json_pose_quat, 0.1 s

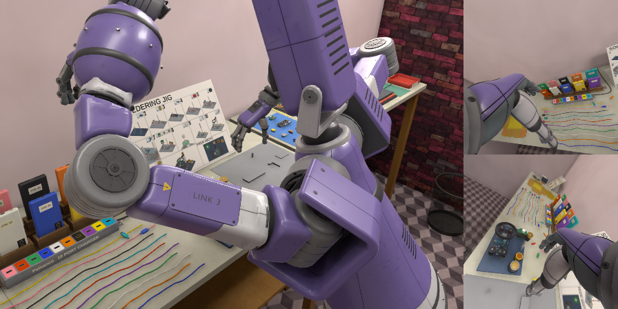R 324 -422 194, 0 -1 -100, 66 75 -1, 83, tips 15 -2 124, 24 96 125, 6 96 125, -10 40 66. L 465 110 540, 0 0 -100, -100 0 0, 96, tips 15 12 123, 21 -106 124, 4 -106 125, -13 -107 122. Base. Camera -5 725 877, 28 -81 -52, -94 -34 3
{"right": {"position": [0.324, -0.422, 0.194], "rotation": [0.000, 0.353, 0.936, -0.003], "gripper": 0.083, "thumb": [0.015, -0.002, 0.124], "index": [0.024, 0.096, 0.125], "middle": [0.006, 0.096, 0.125], "ring": [-0.010, 0.040, 0.066]}, "left": {"position": [0.465, 0.110, 0.540], "rotation": [0.001, 0.707, -0.708, 0.002], "gripper": 0.096, "thumb": [0.015, 0.012, 0.123], "index": [0.021, -0.106, 0.124], "middle": [0.004, -0.106, 0.125], "ring": [-0.013, -0.107, 0.122]}, "base": [0.000, 0.000, 0.000]}

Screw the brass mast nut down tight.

{"done": true}
